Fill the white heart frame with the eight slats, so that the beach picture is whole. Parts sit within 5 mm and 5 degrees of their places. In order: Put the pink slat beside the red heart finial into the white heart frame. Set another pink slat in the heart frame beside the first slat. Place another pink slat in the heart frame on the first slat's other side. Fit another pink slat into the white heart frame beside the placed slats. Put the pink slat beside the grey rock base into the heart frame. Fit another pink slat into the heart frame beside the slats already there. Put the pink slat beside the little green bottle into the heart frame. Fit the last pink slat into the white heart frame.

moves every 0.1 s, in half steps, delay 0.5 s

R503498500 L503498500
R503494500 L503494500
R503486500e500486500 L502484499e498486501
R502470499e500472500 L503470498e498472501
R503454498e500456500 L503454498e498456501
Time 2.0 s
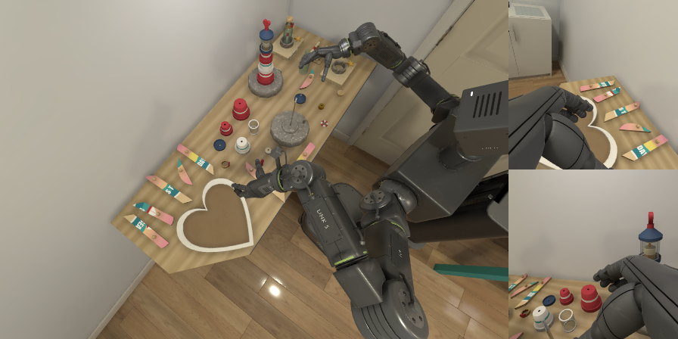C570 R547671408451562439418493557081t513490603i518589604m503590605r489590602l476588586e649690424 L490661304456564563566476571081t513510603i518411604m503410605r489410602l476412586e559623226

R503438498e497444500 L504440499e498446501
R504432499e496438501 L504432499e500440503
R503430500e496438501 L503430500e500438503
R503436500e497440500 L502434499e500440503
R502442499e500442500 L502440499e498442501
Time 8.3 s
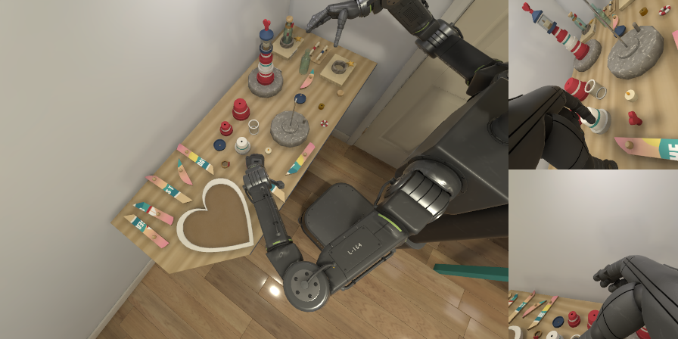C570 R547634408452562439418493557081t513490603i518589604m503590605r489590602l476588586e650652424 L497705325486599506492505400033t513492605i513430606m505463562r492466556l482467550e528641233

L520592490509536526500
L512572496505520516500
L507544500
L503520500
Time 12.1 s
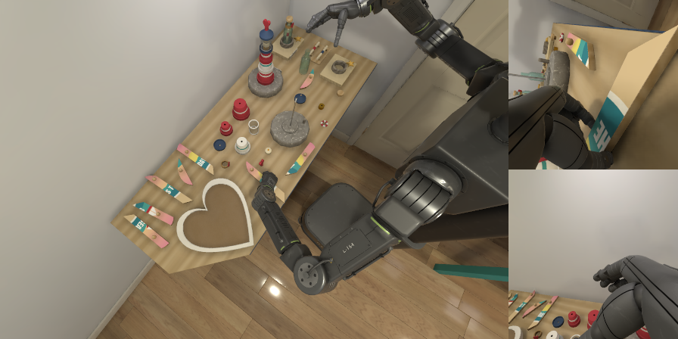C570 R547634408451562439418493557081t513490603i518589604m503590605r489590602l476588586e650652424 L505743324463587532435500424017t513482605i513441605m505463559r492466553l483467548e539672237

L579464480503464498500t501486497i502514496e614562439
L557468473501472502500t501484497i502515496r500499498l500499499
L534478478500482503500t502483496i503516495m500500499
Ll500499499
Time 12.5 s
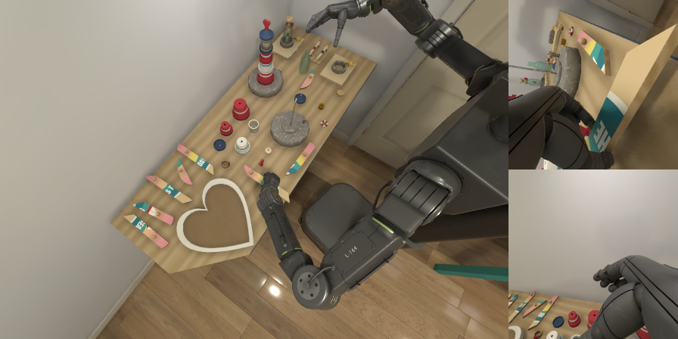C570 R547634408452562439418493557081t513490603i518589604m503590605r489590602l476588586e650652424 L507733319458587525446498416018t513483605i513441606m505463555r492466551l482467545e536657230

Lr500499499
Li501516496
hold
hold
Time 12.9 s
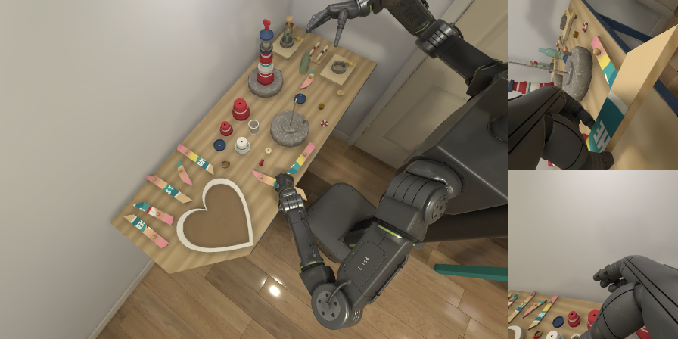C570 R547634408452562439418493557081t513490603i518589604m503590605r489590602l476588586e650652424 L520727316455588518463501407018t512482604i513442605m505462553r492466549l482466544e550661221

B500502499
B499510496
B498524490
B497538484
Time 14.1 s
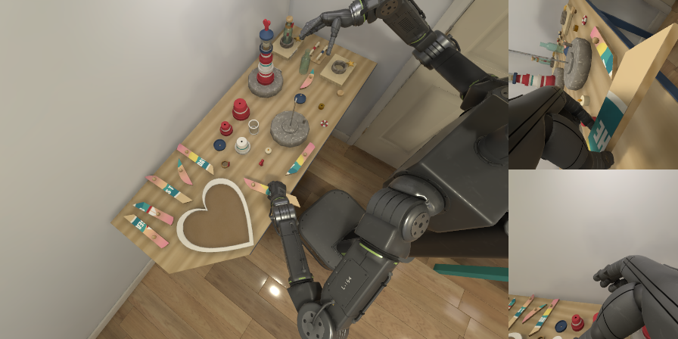C570 R538634397448562442422493562081t513490603i518589604m503590605r489590602l476588586e641652405 L507726305455587519461500408017t513482604i512442606m505462553r492464547l482465543e530663207

B498508496
B496516493
B493531487
B491544481
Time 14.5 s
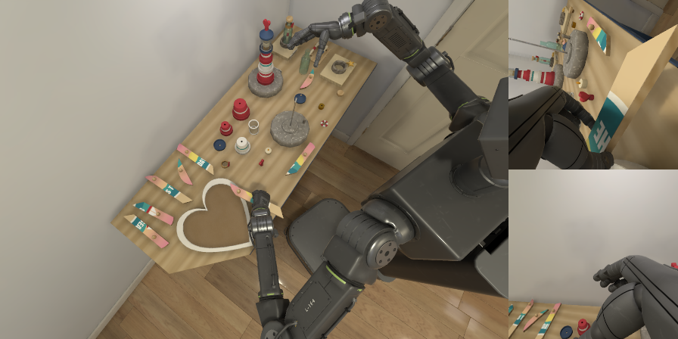C570 R531634389445563445426493566081t513490603i518589604m503590605r489590602l476588586e636652394 L495726299456587522456501410018t513483604i513441606m505462553r492464547l482465543e516663201

B489553477
B488558475
B488557475
B490553476
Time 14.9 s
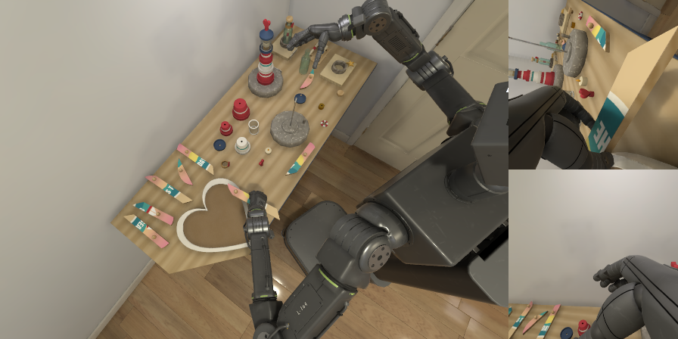C570 R531634388443562446427493568081t513490603i518589604m503590605r489590602l476588586e634652389 L493725299456587522454500411018t512483605i513441605m505462555r492465548l481465544e511663199

B491545480
B493535485
B495522490
hold
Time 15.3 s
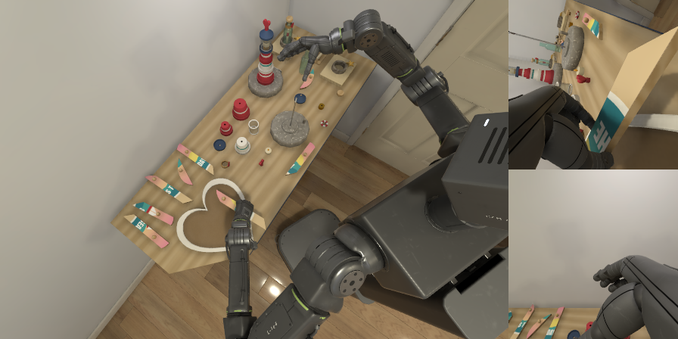C570 R522634376441563450431493572081t513490603i518589604m503590605r489590602l476588586e626652372 L479726289458587525449500414018t512483605i513441605m505462555r492465548l481465544e492663190

hold
hold
hold
hold
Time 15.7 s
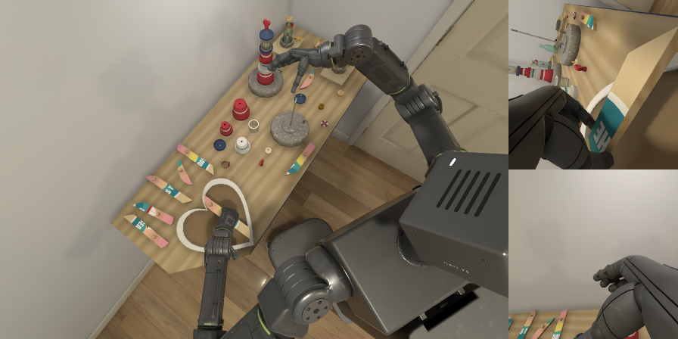C570 R514634367438563453436493576081t513490603i518589604m503590605r489590602l476588586e619652357 L467726283460587528444500417018t512483605i513441605m505462555r492465548l481465544e474663183

hold
hold
hold
hold
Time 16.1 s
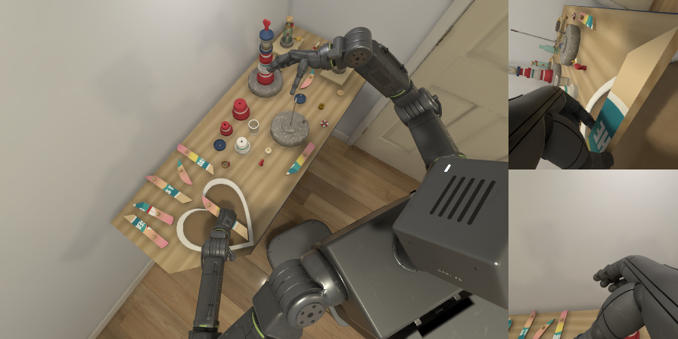C570 R515634367437562454436493577081t513490603i518589604m503590605r489590602l476588586e618652355 L466726283460587528443500418018t512483605i513441605m505462555r492465548l481465544e472664182

L503516500
L503528500
L502500499
L502458499
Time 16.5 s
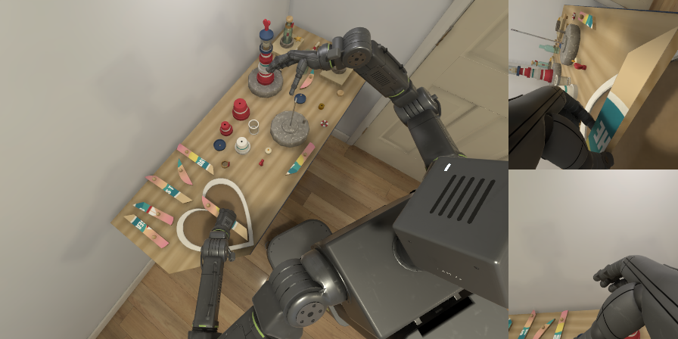C570 R514634366437563454436493577081t513490603i518589604m503590605r489590602l476588586e618652355 L465726282460587528443500418018t512483605i513441605m505462555r492465548l481465544e472663182

L502426499
L504428499
L504478499t501490498
L502534499t501488498i501510498m500500499
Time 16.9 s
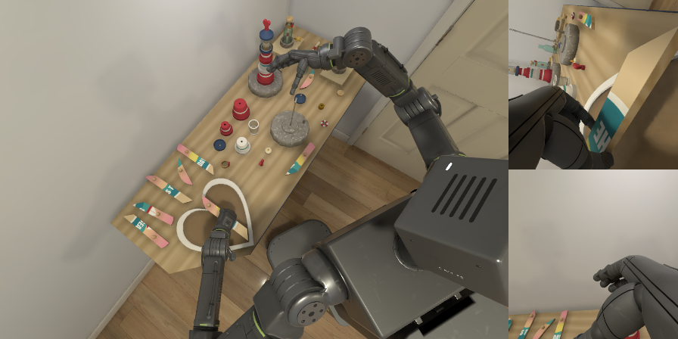C570 R515634366437562454436493577081t513490603i518589604m503590605r489590602l476588586e618652355 L466728282460587528443500418018t512483605i513441605m505462555r492465548l481465544e472664182

L502568499t501487497i501512497r500499499
L502570499t502486497i502513497l501500499
L503550498t501484496i502515496m500500499
Lt501483496i502517496
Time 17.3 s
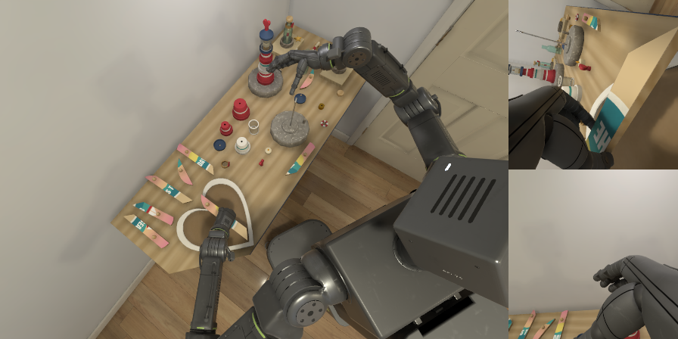C570 R514634366437562454436493577081t513490603i518589604m503590605r489590602l476588586e618652355 L466720282460587528443500418018t512483605i513441605m505462555r492465548l481465544e471660181

hold
Lt501488497i502512497
Lt500492498i501508498
hold
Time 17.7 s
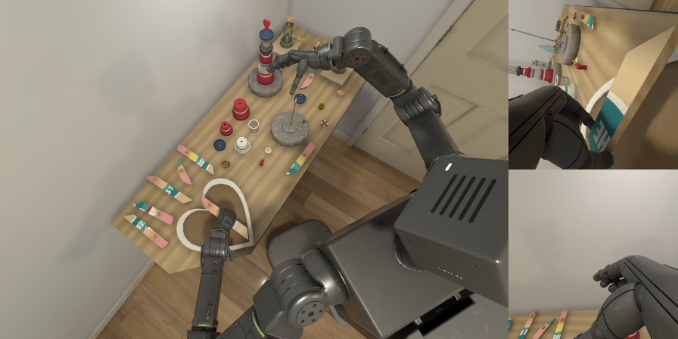C570 R514634366437562454436493577081t513490603i518589604m503590605r489590602l476588586e618652355 L466727282460587528443500418018t513482605i512441605m505462554r492464548l482465544e471663182

L502500499m500500501r500501501l500500501
L502508499497502500500
L500518497
L500526497497504500500
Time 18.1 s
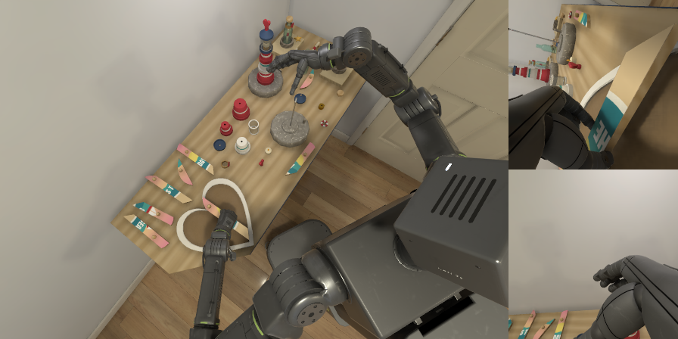C570 R514634366437562454436493577081t513490603i518589604m503590605r489590602l476588586e618652355 L466730282460587528443500418017t513482604i512441606m505462553r492464547l482465543e472664183

L500530497
L500530497
L503526498500502500500t500494499i501506499
L502516499t500498500i500502500
Lt500501500i500499500
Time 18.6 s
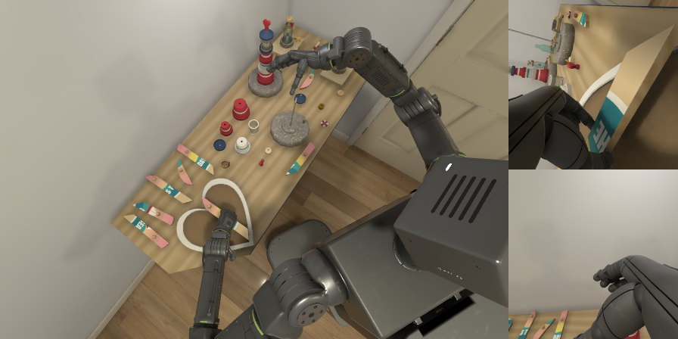C570 R514634366437562454436493577081t513490603i518589604m503590605r489590602l476588586e618652355 L466732282460588527443500418018t512482604i512441605m505463554r492465548l482465544e471665184

L502502499t500501500i500499500
Lt500502500i500498500
Lt500502500i500498500
Lt500503500i500496500
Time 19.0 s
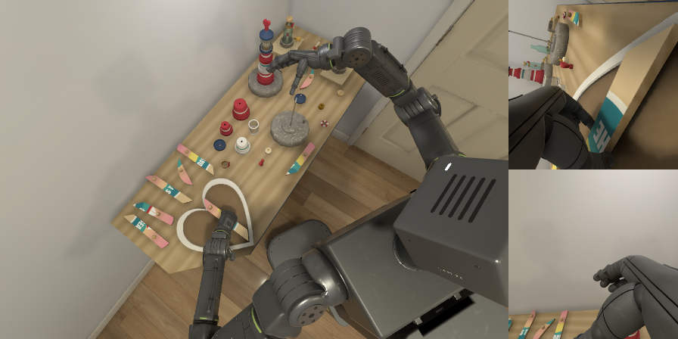C570 R514634366437562454436493577081t513490603i518589604m503590605r489590602l476588586e618652355 L465737282461588528442499419018t512483604i512441605m505462554r492465548l482465544e470666185

Lt500502500
Lt500501500i500496500
hold
Lt500499500
hold
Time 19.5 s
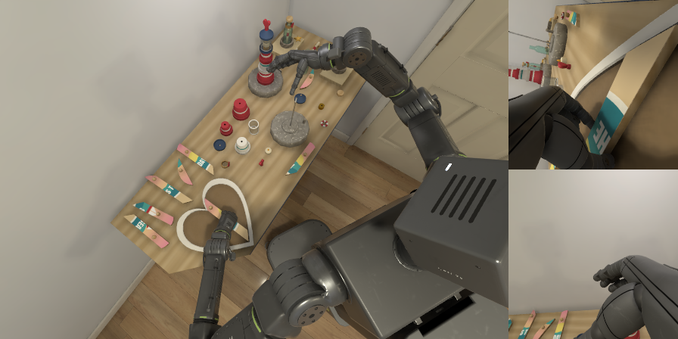C570 R514634366437562454436493577081t513490603i518589604m503590605r489590602l476588586e618652355 L466738282461588528441499419022t512485604i512439606m505462554r492465548l482465544e470666185

hold
L502480499
L501458504t500502500i500496500m500500501r500500501l500500501
L490438527505500506500t500506500i501494500m500501504l500501503e495496504
L479432557511500512500i501495500m500501506r500503503e496518518
L466434586518500522500m500501506r500501505l501502504e503550538
L457444608524500530500m500500504
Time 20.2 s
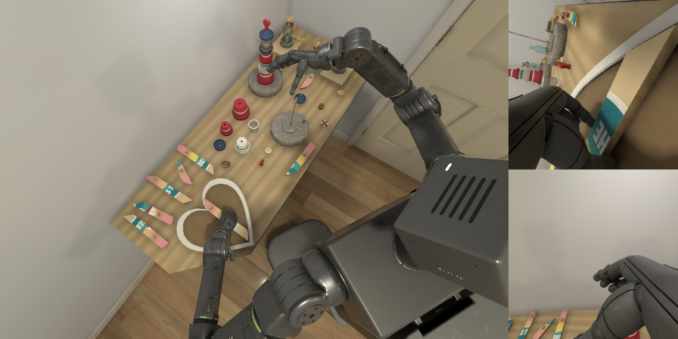C570 R514634366437562454436493577081t513490603i518589604m503590605r489590602l476588586e618652355 L465738282461588528441499419025t512486604i512435605m505462554r492465548l482465544e470666185

L451456620526498533500m500500503
L445466626526498533500i500501500r500500502l500500501
L441482627524498530500l500500501
L436498626520500525500
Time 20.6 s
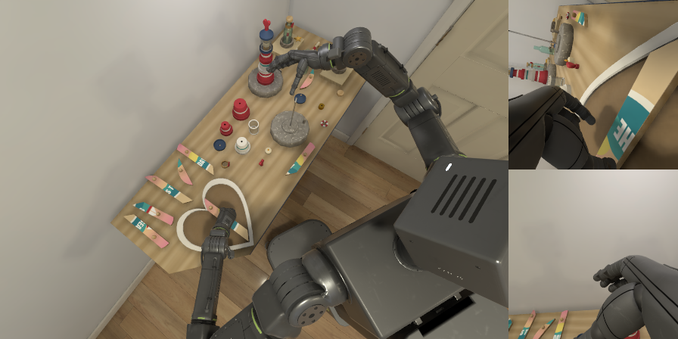C570 R514634366437562454436493577081t513490603i518589604m503590605r489590602l476588586e618652355 L464730285459586529441499419031t512490604i512430606m505463557r492465550l482466546e469665186

L432516624515498517500r500500501l500500501
L426528620507498510500e483534626
L425538618500498500500e475518636
L424540617494498495500e471500644
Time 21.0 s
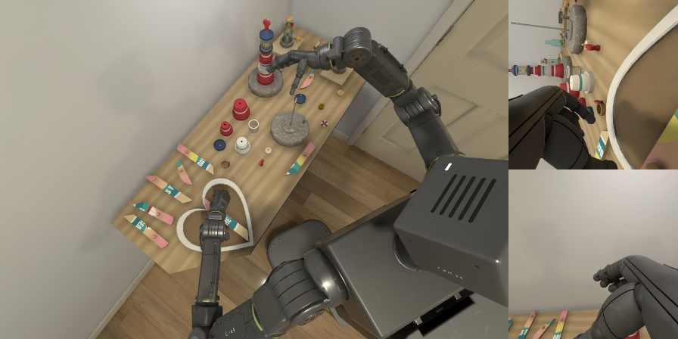C570 R514634366437562454436493577081t513490603i518589604m503590605r489590602l476588586e618652355 L455722306445573540442501419033t512492604i513429606m505464562r492466554l482467549e470679199

L426538613489498488500e470486650
L429534606487498485500e479478651
L439528589487498485500
L452522570489500485500
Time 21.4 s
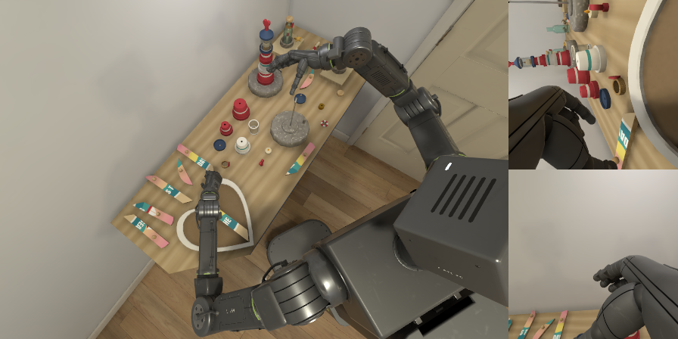C570 R514634366437562454436493577081t513490603i518589604m503590605r489590602l476588586e618652355 L444724325438565544443501418032t512492604i513430606m505464562r492466555l482467550e468686217

L472514543493500490500
L486506522
hold
hold
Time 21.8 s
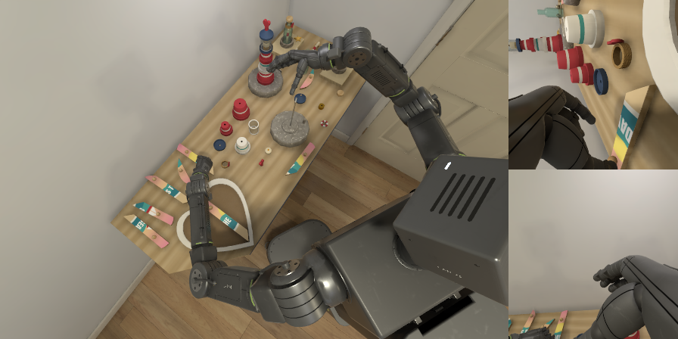C570 R514634366437562454436493577081t513490603i518589604m503590605r489590602l476588586e618652355 L433730341441570541443500418032t512492604i513430606m505464562r492466555l482467550e465684234

hold
hold
L500512500
L497526502t500497500i500502500
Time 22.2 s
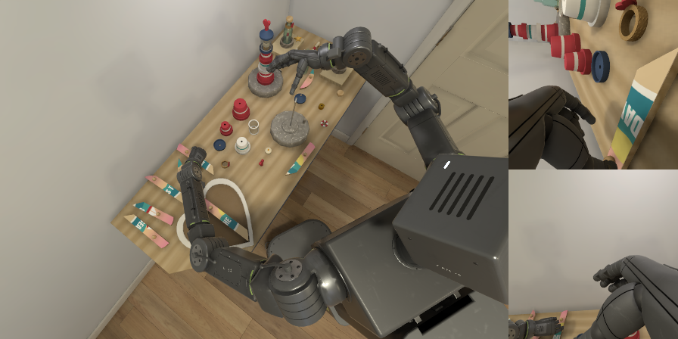C570 R514634366437562454436493577081t513490603i518589604m503590605r489590602l476588586e618652355 L427734350446575537444500417032t512492604i513430606m505464562r492466555l482467550e464681249

L494538502t500495500i500505500
L492542503
L492538503t500495500i500505500
L494532502t500496500i500505500
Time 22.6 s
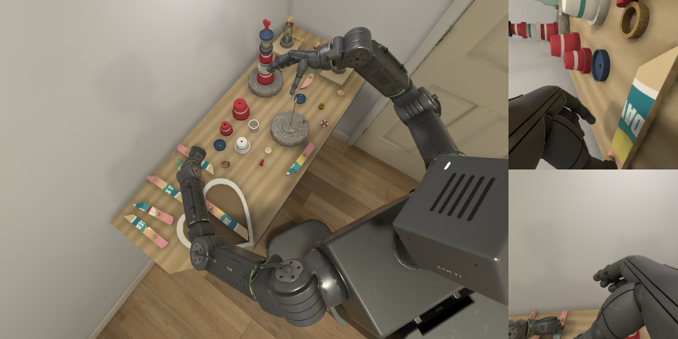C570 R514634366437562454436493577081t513490603i518589604m503590605r489590602l476588586e618652355 L427734350446575537444500417032t512492604i513430606m505464562r492466555l482467550e464681249

L498522501t500496500i500505500
L500512500500498500500t500496500i500506500
Lt500496500i500506500
Lt500501500i500506500
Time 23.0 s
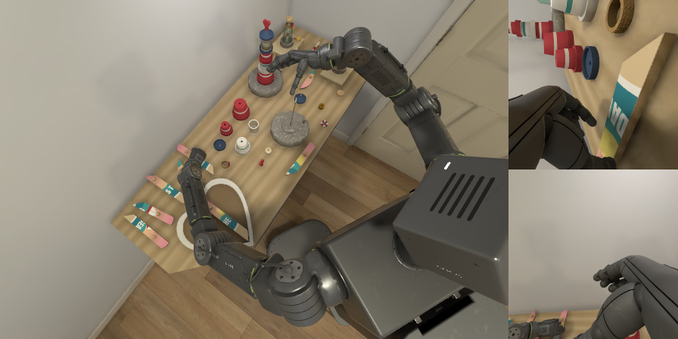C570 R514634366437562454436493577081t513490603i518589604m503590605r489590602l476588586e618652355 L426740351446576537444500417026t512488604i513434606m505464562r492466555l482467550e466682253

Lt501495499i501506498
Lt502489498i502511497m500500498r500500498l501500498
Lt502483497i502514496m500500497
Lr500500497
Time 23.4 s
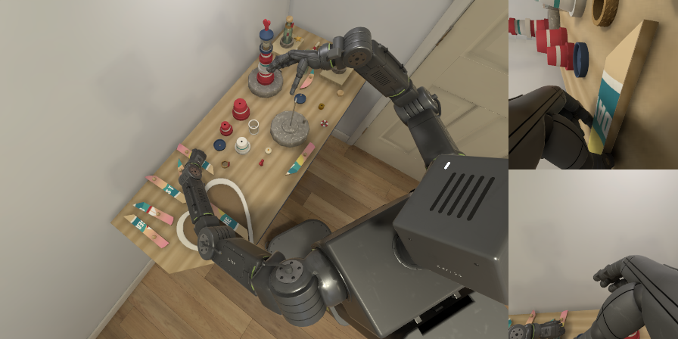C570 R514634366437562454436493577081t513490603i518589604m503590605r489590602l476588586e618652355 L425743351446576537444500417020t512484604i513440606m505464562r492466555l482467550e469683256

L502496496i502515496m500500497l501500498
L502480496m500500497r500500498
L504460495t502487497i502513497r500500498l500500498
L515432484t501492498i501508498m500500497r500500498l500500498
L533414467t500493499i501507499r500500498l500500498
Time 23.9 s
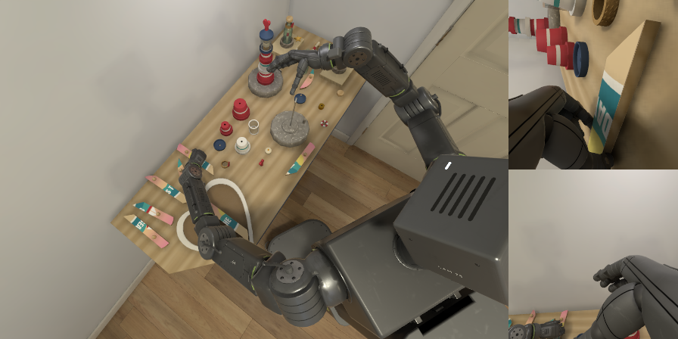C570 R515634366437562454436493577081t513490603i518589604m503590605r489590602l476588586e618652355 L425743351446576537444500417018t512483604i513442605m505464561r492466554l482467549e469683257

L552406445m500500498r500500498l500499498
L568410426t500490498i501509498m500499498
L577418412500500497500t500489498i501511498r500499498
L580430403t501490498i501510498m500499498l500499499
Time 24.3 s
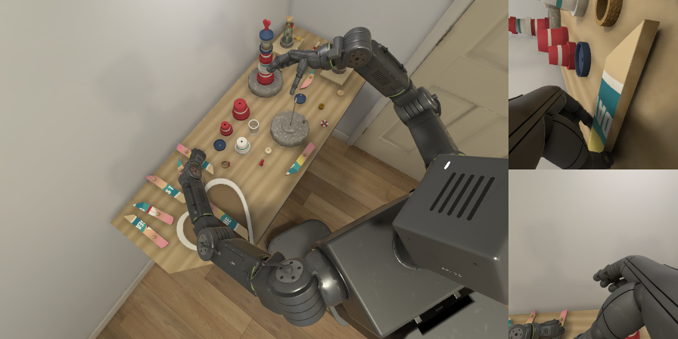C570 R514634366437562454436493577081t513490603i518589604m503590605r489590602l476588586e618652355 L425742351446576536444500417017t513482605i513442605m506464557r492466552l483467547e468682255

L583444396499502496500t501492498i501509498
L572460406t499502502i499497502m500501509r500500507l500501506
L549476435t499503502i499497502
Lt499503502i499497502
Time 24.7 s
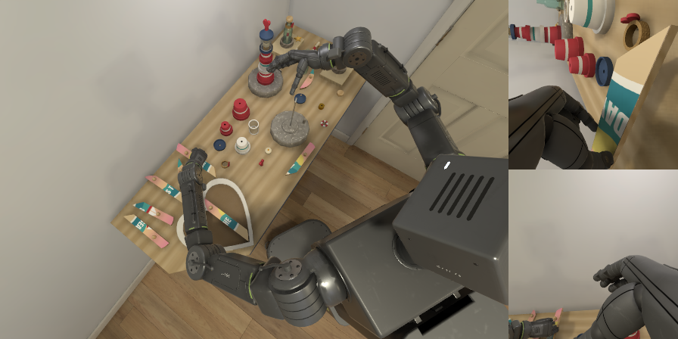C570 R514634366437562454436493577081t513490603i518589604m503590605r489590602l476588586e618652355 L431729345445575536444500417011t513479604i513446605m506463555r492466549l482467545e462681241

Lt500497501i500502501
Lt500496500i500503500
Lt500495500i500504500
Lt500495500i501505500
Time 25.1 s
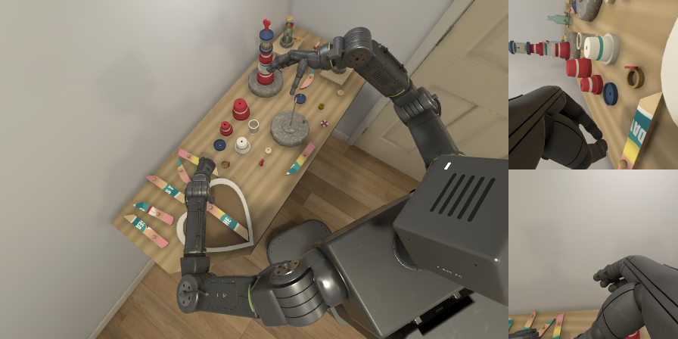C570 R514634366437562453436493577081t513490603i518589604m503590605r489590602l476588586e618652355 L443719330446576536444500417000t513469602i514455603m506463554r492466549l482466545e460677222

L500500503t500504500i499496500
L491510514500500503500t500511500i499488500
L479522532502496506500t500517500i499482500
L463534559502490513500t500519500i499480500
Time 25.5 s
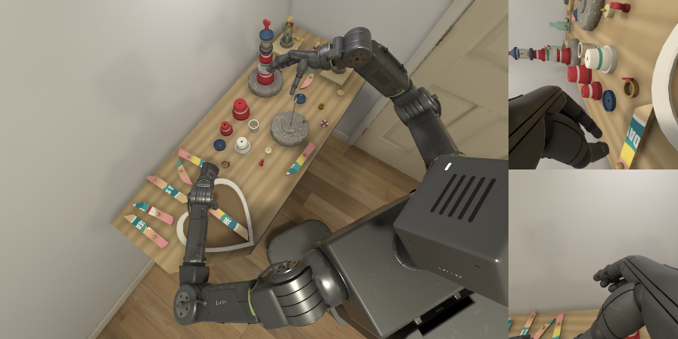C570 R514634366437562454436493577081t513490603i518589604m503590605r489590602l476588586e618652355 L446718326447577537444501417000t513471604i513453606m506464562r492466555l482467550e459676218

L450544578503486515500t500515500i500484500
L443550585503484510500
L443556581501486502500
L451556565499490496500
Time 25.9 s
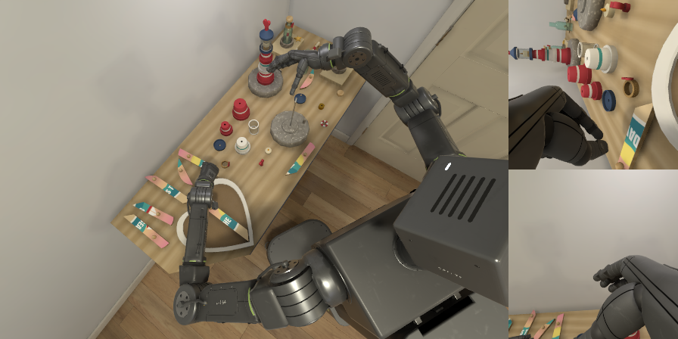C570 R514634366437562454436493577081t513490603i518589604m503590605r489590602l476588586e618652355 L445718326447577536444501417001t513471604i513452606m506464563r492466555l482467550e459676218

L464548546500494493500
L479530525500496493500
hold
L497504502
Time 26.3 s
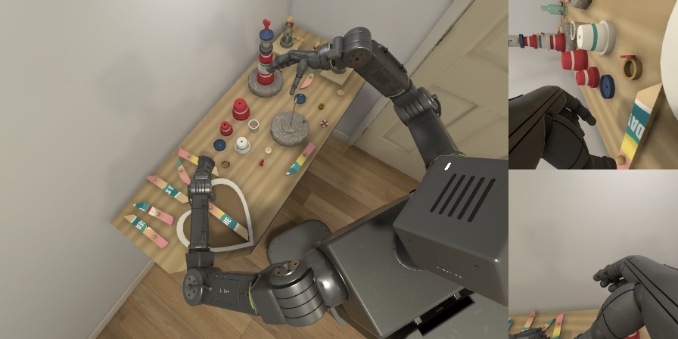C570 R514634366437562454436493577081t513490603i518589604m503590605r489590602l476588586e618652355 L438724336441573534449498414030t512490605i513431606m506464563r492466555l482467550e463682230

hold
hold
hold
L500512500
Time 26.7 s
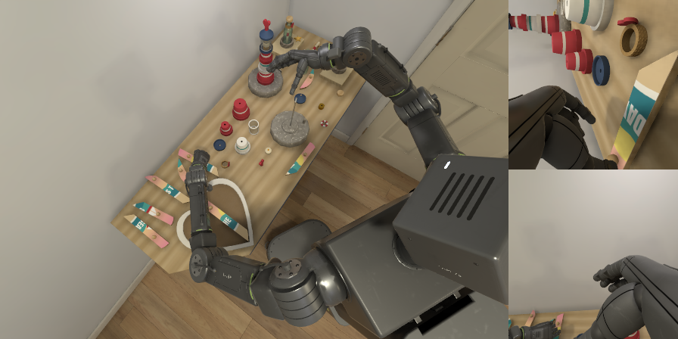C570 R514634366437562454436493577081t513490603i518589604m503590605r489590602l476588586e618652355 L431733345442575531453500412032t512492604i513430606m506464563r492466555l482467550e464683242

L497524502t500496500i500502500
L494538505t500494500i500504500
L494542505t500494500
L494540505501500502500t500495500i500505500
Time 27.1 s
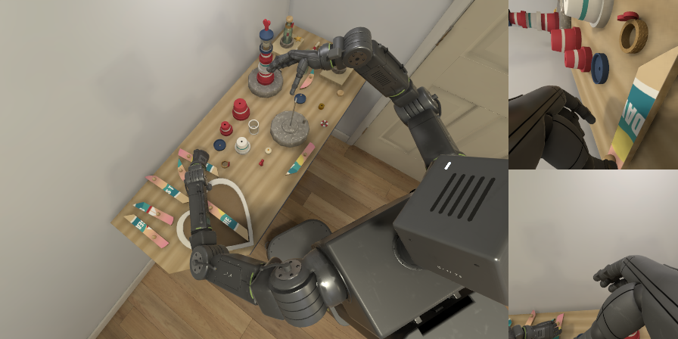C570 R514634366437562454436493577081t513490603i518589604m503590605r489590602l476588586e618652355 L430733346442576531453500412032t512492604i513430606m506464563r492466555l482467550e464683243

L494534502t500496500i500505500
L497522500t500496500i500505500
Lt500496500i500506500
L502502499t500496500i500506500
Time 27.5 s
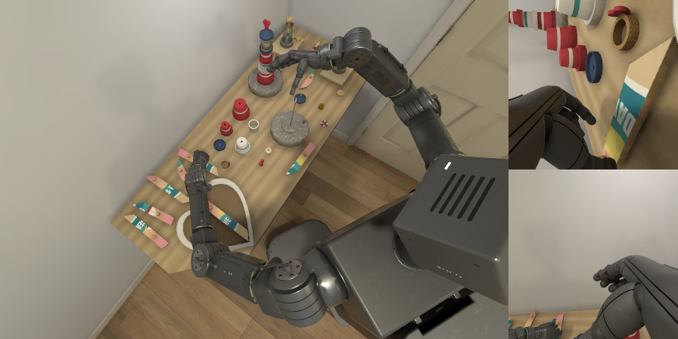C570 R514634366437562454436493577081t513490603i518589604m503590605r489590602l476588586e618652355 L430738346442576531453500412028t513488605i513432606m506464563r492466555l482467550e465683244

L502500499t500499500i500504500
Lt501495499i501506499m500500499
Lt501489498i501511497m500500497r500500498l500500498
Lt502484496i502515495l501500498
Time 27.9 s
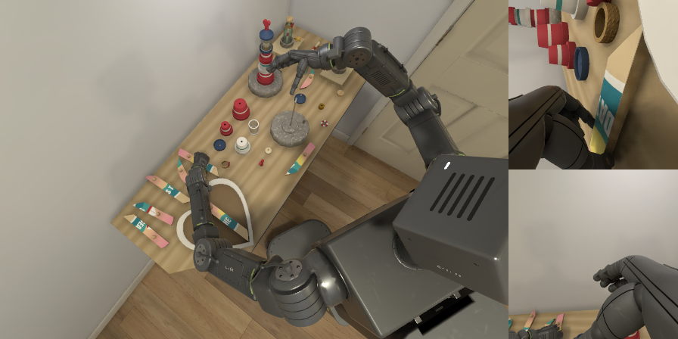C570 R514634366437562454436493577081t513490603i518589604m503590605r489590602l476588586e618652355 L428743347442575531453500412020t513483605i513438606m506464563r492466555l482467550e466684248

Lm500500497r500500497
L502494499t502483496i502515496m500500497l501500498
L502476499r499500498
L504452495t501484496m500500497r499500498l500500498
L511422487
L522400472500502500500i502516496m500500497r500500498l500500498
L539394445499504498500
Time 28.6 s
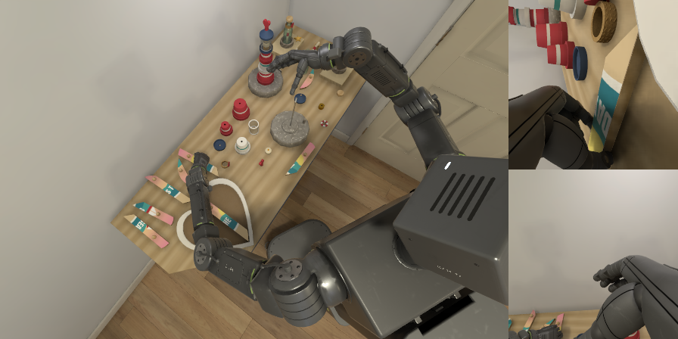C570 R514634366437562454436493577081t513490603i518589604m503590605r489590602l476588586e618652355 L428743347442575531453500412017t513482604i513441605m506464560r492466553l483467548e466684248

L557402419499506498500
L574426397500508497500m500499498r500499498l500499498
L586448386500508497500
L591472380500508497500e500474374
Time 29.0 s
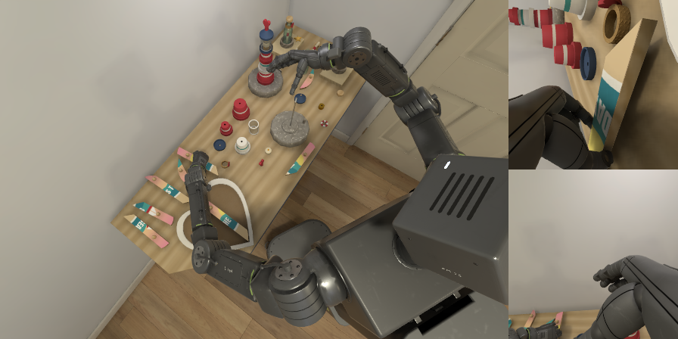C570 R514634366437562454436493577081t513490603i518589604m503590605r489590602l476588586e618652355 L429738347442575531453500412017t513481604i513440605m506463556r491466551l482467546e465683246

L594492378499508496500e509472380
L595512379499510496500r500499499l500499499
L595528382
L591538387500508497500
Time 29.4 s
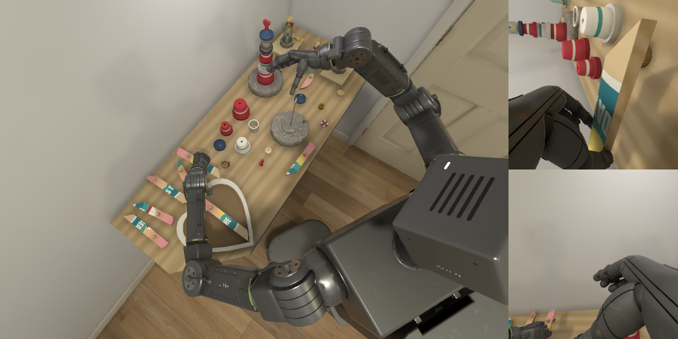C570 R514634366437562453436493577081t513490603i518589604m503590605r489590602l476588586e618652355 L436723337443575532451500413017t513481604i513440605m506463554r492466550l482467545e461680230

L584542395499506498500
L573540410499506498500
L557534429
L536524454
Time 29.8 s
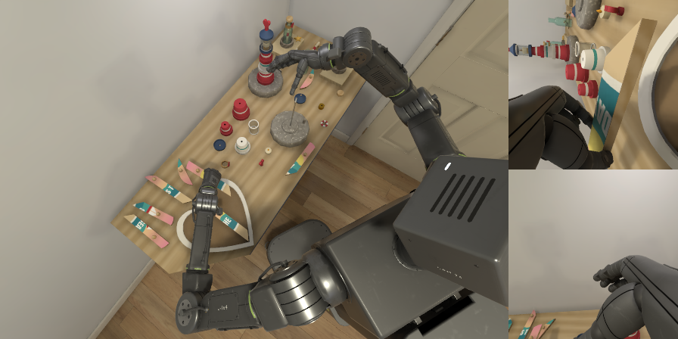C570 R514634366437562453436493577081t513490603i518589604m503590605r489590602l476588586e618652355 L449720318445576535447501415017t513481604i513440605m506462553r492465548l482466543e461676210

L520512476
hold
hold
hold
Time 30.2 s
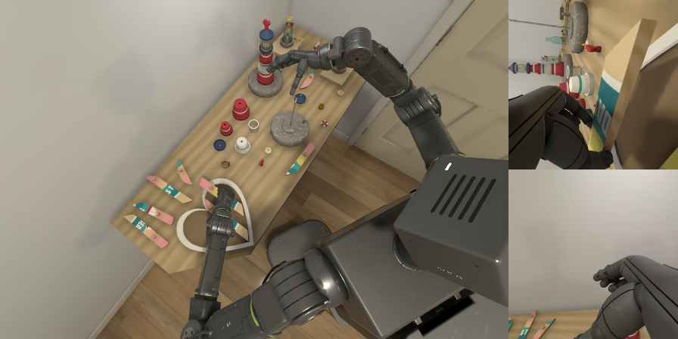C570 R514634366437562454436493577081t513490603i518589604m503590605r489590602l476588586e618652355 L464727300448577537444502417017t513481604i513440605m506462553r492464547l482465543e469673193

hold
L503510498
L504520499
L504530499
